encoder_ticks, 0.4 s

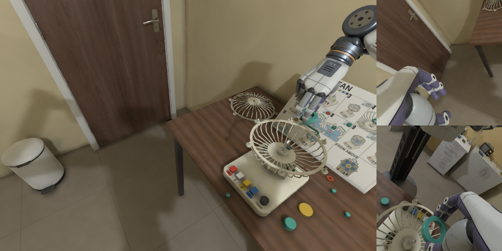R joints 94 34 -82 54 124 -114 -104, 578 -243 310, -1 1 -100, -72 70 1, 44, tips 16 16 125, 24 75 125, 6 75 125, -10 43 56, -22 41 51. L joints 90 119 -46 127 110 -87 15, 280 451 425, 0 -1 -100, -100 0 0, 26, tips 15 -26 124, 24 -67 126, 6 -67 125, -10 -40 66, -22 -39 59. Torso joints 682. Base. Head 10 44. Camera 131 15 638, 71 13 -69, 17 -98 0
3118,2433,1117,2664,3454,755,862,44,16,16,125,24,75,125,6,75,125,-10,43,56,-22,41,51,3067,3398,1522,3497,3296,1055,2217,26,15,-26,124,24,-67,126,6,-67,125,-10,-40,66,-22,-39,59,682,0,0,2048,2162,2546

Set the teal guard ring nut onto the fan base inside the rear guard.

3038,2379,1077,2608,3382,781,678,29,18,38,121,23,64,124,6,64,123,-10,43,56,-22,41,51,3068,3398,1523,3494,3298,1054,2216,27,15,-26,124,24,-67,126,6,-68,125,-10,-40,66,-21,-39,59,681,0,0,2048,2162,2546
